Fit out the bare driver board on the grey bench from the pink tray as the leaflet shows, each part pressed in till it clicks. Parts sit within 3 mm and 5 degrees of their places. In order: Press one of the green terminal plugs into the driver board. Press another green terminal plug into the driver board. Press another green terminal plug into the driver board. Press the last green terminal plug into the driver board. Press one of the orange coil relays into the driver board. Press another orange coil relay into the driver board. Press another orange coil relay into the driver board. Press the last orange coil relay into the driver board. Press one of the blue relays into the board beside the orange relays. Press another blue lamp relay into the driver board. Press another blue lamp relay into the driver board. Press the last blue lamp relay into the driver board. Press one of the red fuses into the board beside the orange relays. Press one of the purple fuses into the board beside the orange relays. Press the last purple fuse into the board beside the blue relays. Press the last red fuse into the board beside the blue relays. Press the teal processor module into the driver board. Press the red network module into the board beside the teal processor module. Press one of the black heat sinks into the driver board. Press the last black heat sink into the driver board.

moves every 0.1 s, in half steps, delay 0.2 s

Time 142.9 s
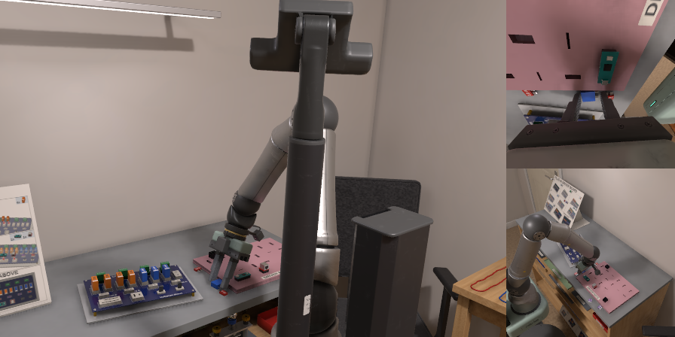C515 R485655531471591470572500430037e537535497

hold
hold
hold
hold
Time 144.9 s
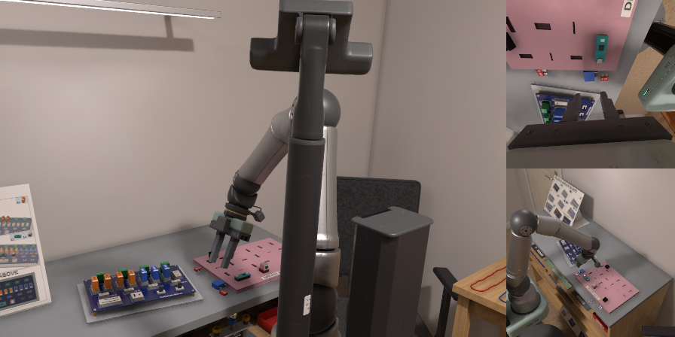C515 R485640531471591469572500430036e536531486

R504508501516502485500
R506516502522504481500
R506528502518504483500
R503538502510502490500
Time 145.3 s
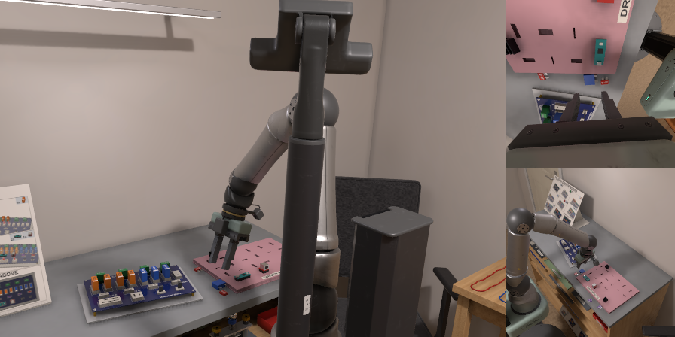C515 R486642531480596481570501429040e533529481

R500532503505500496500
R501520498
hold
R500502500
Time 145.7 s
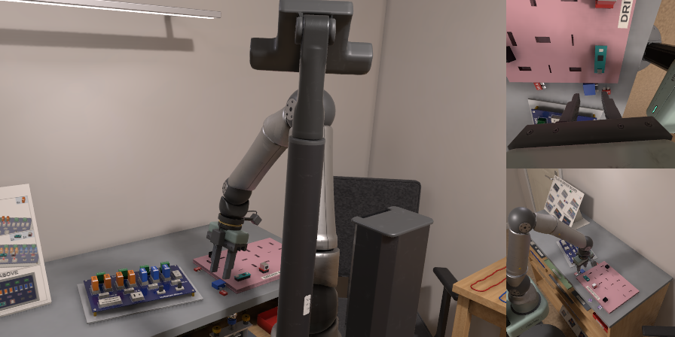C515 R487648532484598486570501428040e532530484

hold
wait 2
R500510500
R500522500498500499500
R500526500
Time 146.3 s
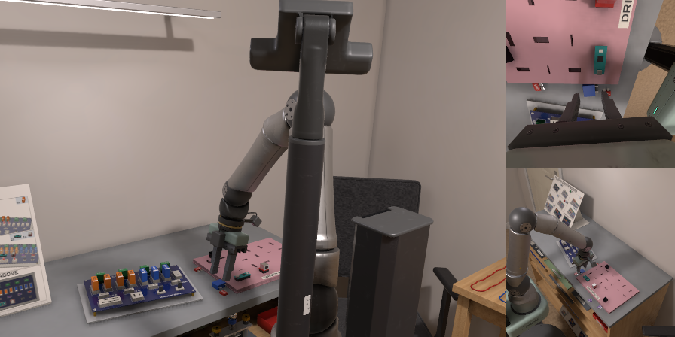C515 R487650532484598486570501428040e532530485

R500522500
R500516500e505506516
R500512500e506504512
hold
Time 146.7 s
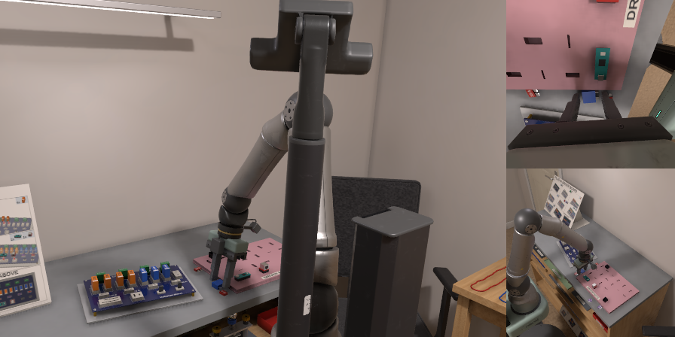C515 R487654532484598485570500428040e533532490

R500504500
R502502501500500500460
hold
R500500500
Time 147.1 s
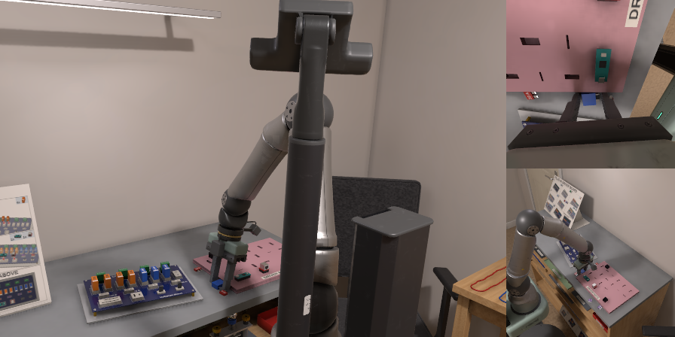C515 R487656532484598485570500429031e533532491

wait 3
R500476500
R496452502500498500500
R482434511501488498500
R464430528500476500500
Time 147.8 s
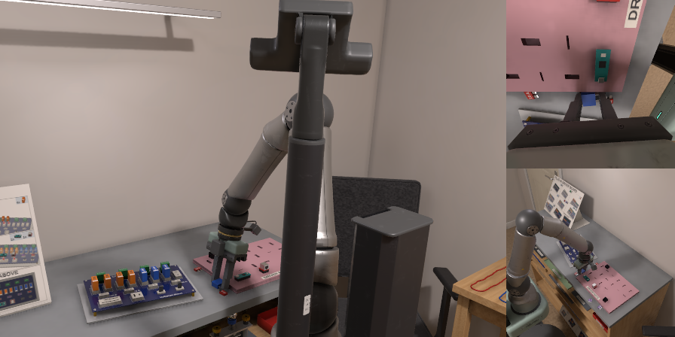C515 R487652532484598485570500429031e533531486

R439448544500458500500
R420474560498442499500
R405492569498434499500
R403500569500434500500e461562611
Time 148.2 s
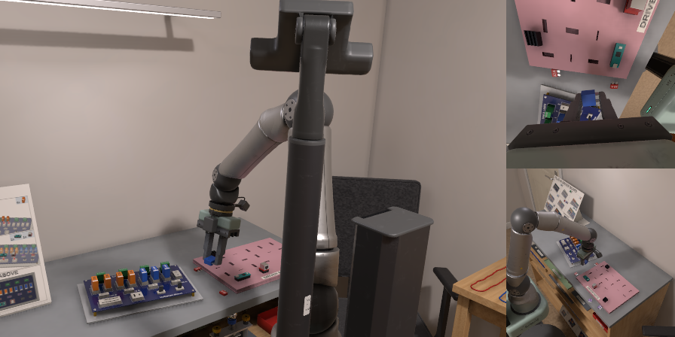C515 R476639539489598482586500448031e530534494

R403512569502432501500e449574607
R407526570502434501500e436584595
R412546564503440500500e428588581
R427562553503450500500
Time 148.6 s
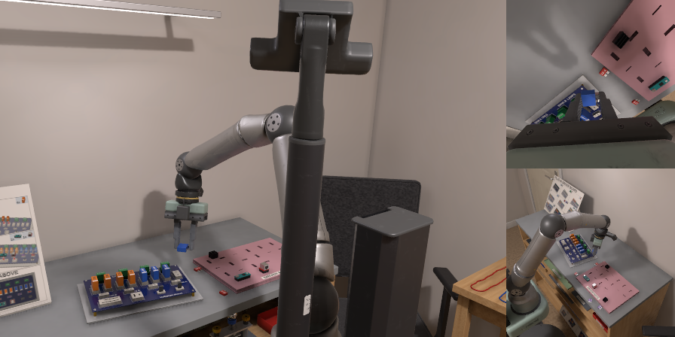C515 R455640555500598478600500498031e518550518

R452554534502466501500
R475536516502482501500
R492522507
R498520503
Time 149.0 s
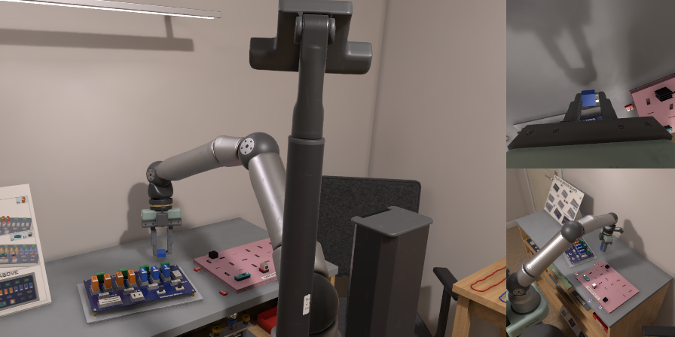C515 R441651565507598480595499530031e507564528

R500514500
R500510500
hold
R501502498
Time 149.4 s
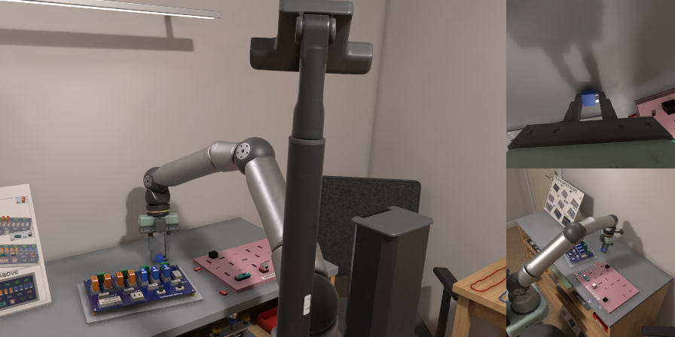C515 R441655565507598481595499532031e506566529

hold
R500500500
hold
hold
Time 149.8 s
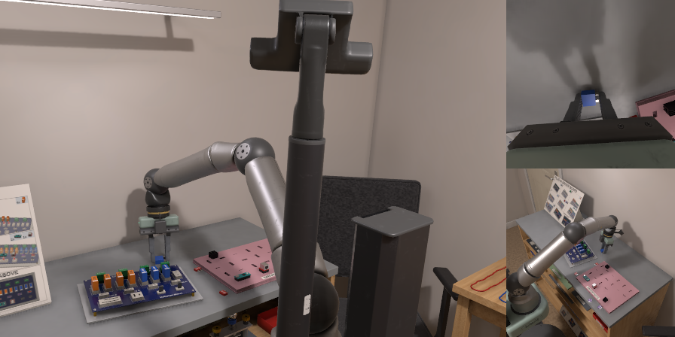C515 R441656565507598481595499532031e506566529

R500500500500500500513
hold
hold
hold
R500496500
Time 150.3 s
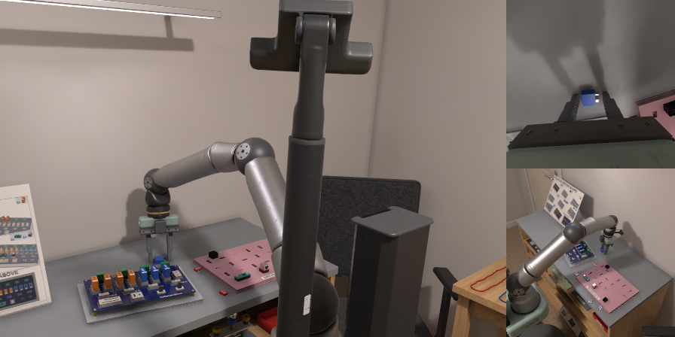C515 R441656565507598481595499532044e506566529

R500482500
R500466500502502501500
R500458500506510502500
R500460500512520504500
R500476500522534504500
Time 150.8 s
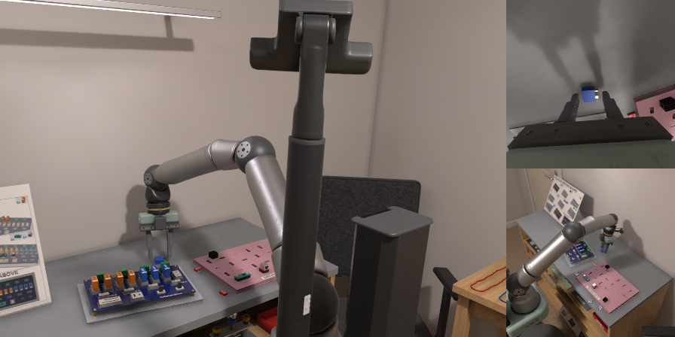C515 R441650565506598482595500530044e507562526

R500492500528546503500
R498498499532552501500e497456450
R498500499536554499493
R498500499536554495500
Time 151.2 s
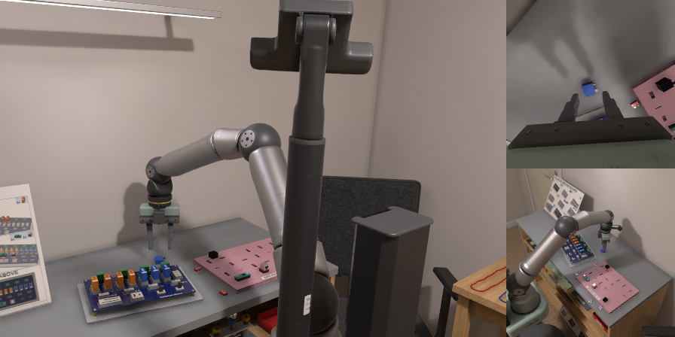C515 R441646565501600499600499501044e508552516

R498500499534556491500
R499500502532556487500
R499498502533556483500
R497500500530556480500
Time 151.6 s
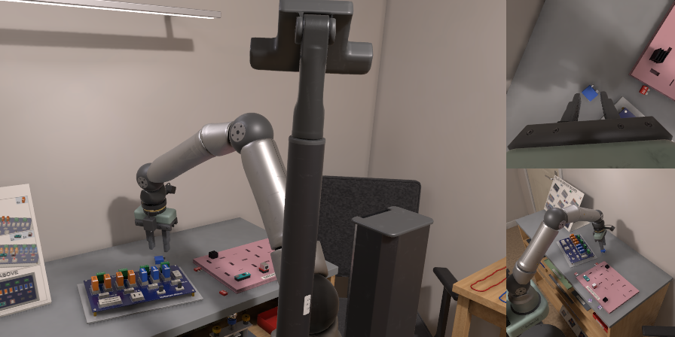C515 R441646565511597523591500459037e499548505

R498500499528556476500e432540491
R500500500525556474500
R500500500522556471500
R498502499518550473500
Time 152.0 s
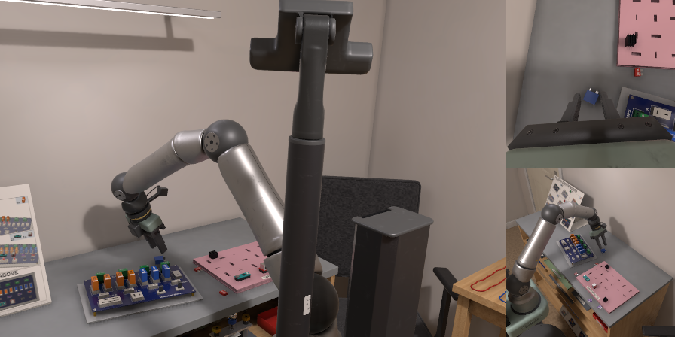C515 R440646565539586533565500424037e484556503

R498506499512540477500
R500510500508526483500
R500514500503514490500
hold
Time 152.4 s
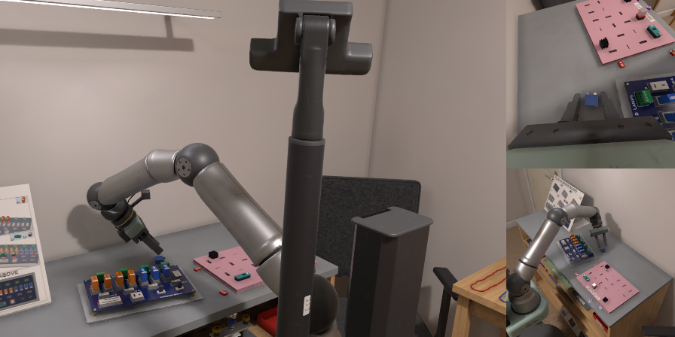C515 R440647565564573525536500407037e471570505

R502504501
R502504501
hold
hold
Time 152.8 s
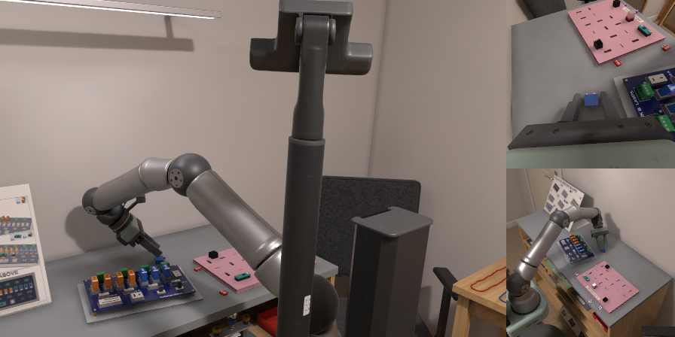C515 R440648565567571523532500405037e470572505

hold
hold
R500510500
R502518501
R502522501
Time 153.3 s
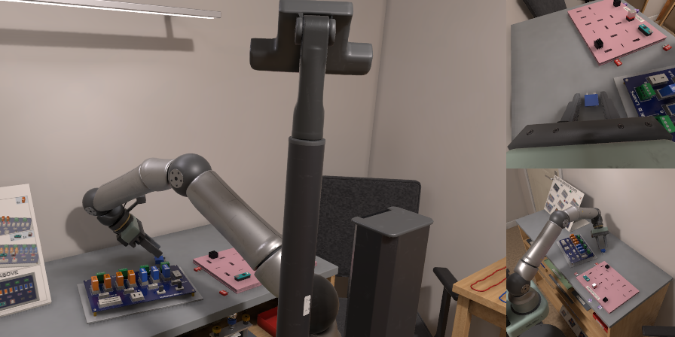C515 R440649565567571523532500405037e470572505

R501520498
R500516500
R500510500
R500506500
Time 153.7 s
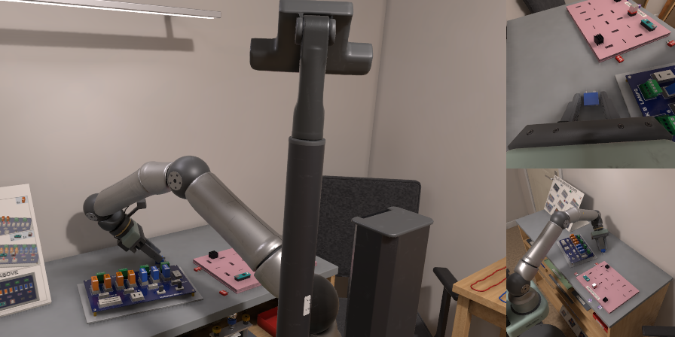C515 R440653565567571523532500405037e469574506

R500504500499500502500
hold
hold
R498500499500500500463
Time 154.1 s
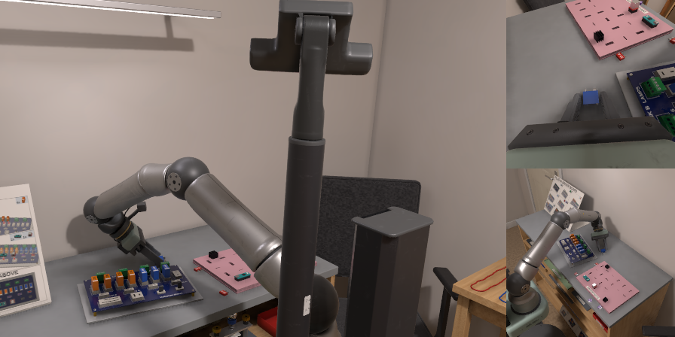C515 R440655565567571522532500405037e469574506

hold
hold
hold
hold
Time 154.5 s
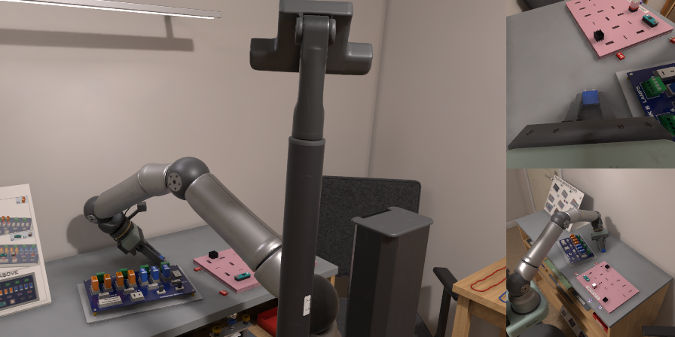C515 R440655565567571522532500405028e469574506

hold
R500480500
R501458498500500503500
R506436492496500512500e535448494
R510424483492498521500e557426491
R516426472487496538500
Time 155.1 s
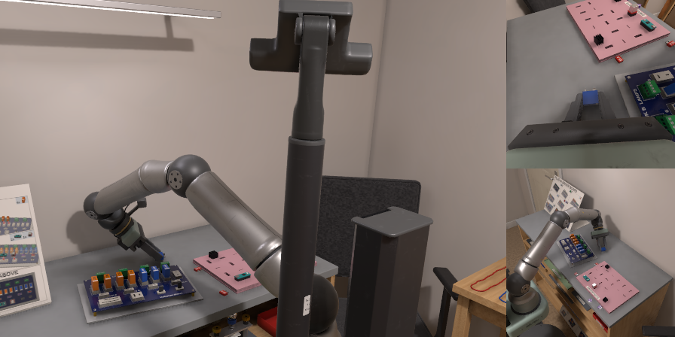C515 R440648565565573522532500405028e473568505

R521438463481496551500
R526462459478496559500
R525486456476496562500
R525498454473496562500
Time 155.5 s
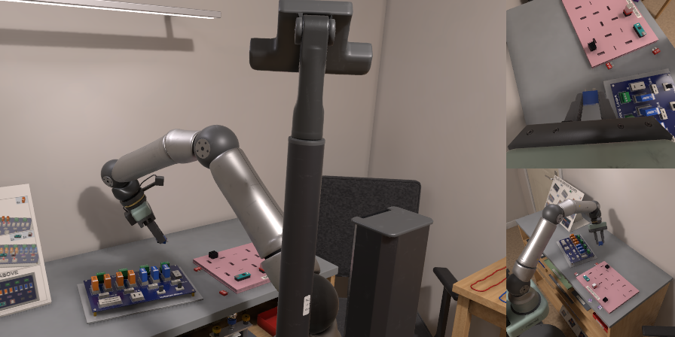C515 R444634558538591515535500406028e494547499

R525500454472494564500
R525502454472494564500
R527500455473494562500
R525500456471494561500
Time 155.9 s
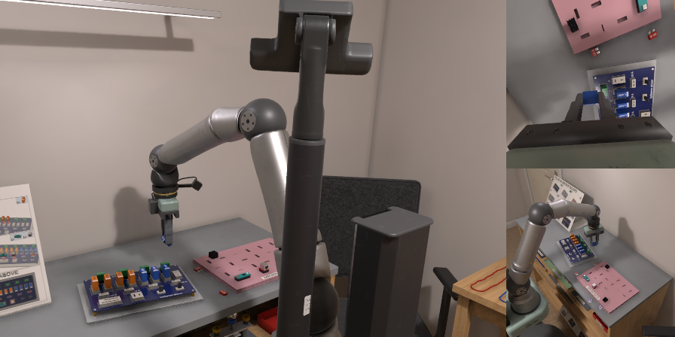C515 R450633548491600496539500408028e517535493

R525502456471496561500
R523510462473496555500
R519518469478496546500e547514541
R512534481484498531500e534520551
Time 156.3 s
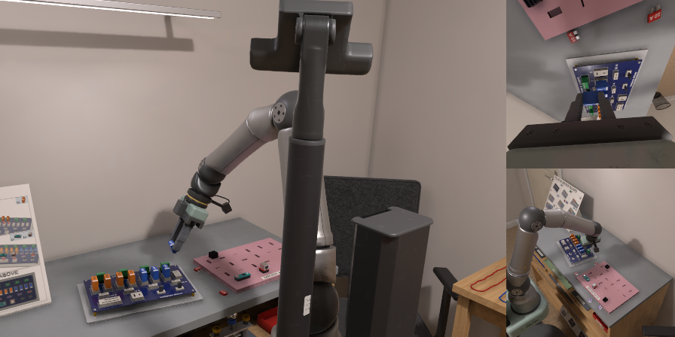C515 R456633538449583476542500409028e530533492

R507542490492498517500
R501534496
R500520500499500502500
R501510498
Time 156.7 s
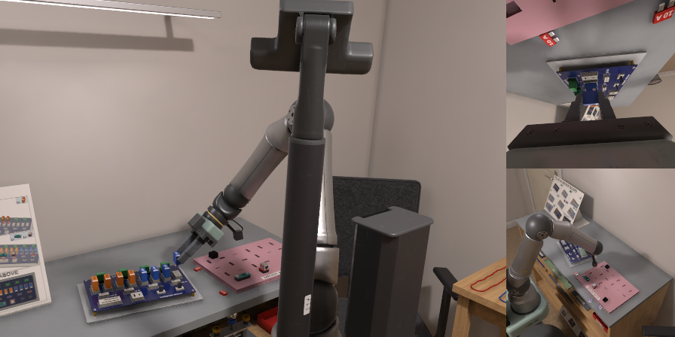C515 R458641534434568468544500410028e535537502

R500506500
hold
hold
hold
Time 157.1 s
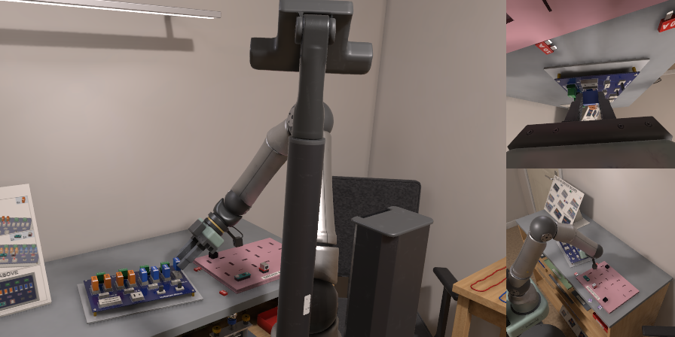C515 R458643534434568468544500410028e535538503

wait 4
R502504501502500497500
R502508501503500492500
R502508501
R499508502
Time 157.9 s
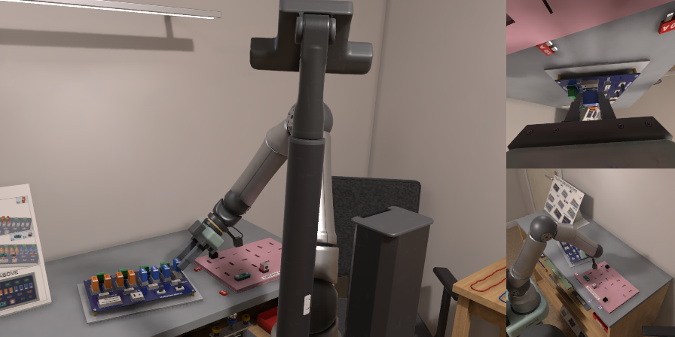C515 R458644534436570468544500410028e535538503

R498512499
R498516499
R498518499
R496520499
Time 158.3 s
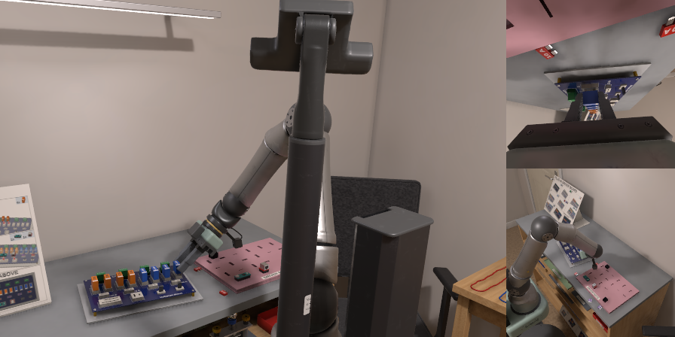C515 R458645534436570469544500410028e534538504

R496518499
hold
hold
R498508499
R500504500
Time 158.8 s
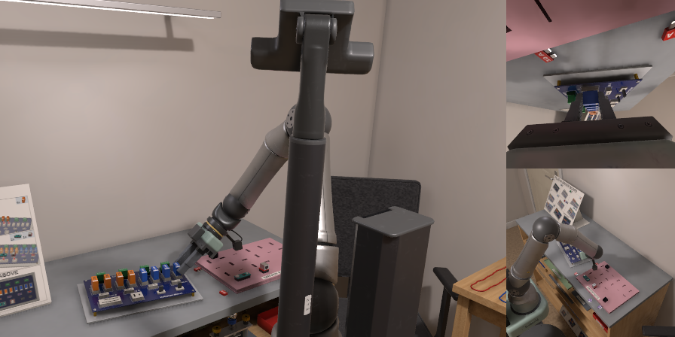C515 R458646534436570468544500410028e535539505

R502502501
R502500501
R502498501
hold
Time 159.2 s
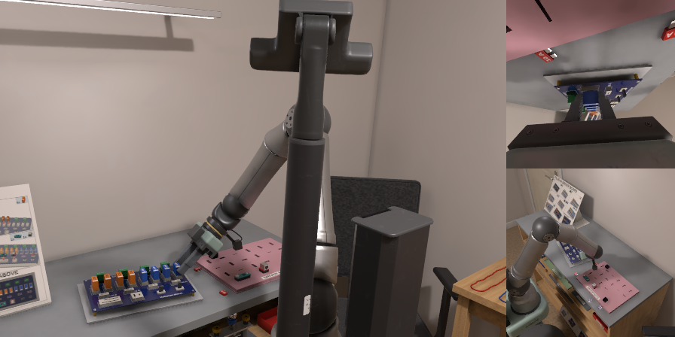C515 R458646534436570468544500410028e534539505

hold
R502498501500500500513
hold
hold
hold
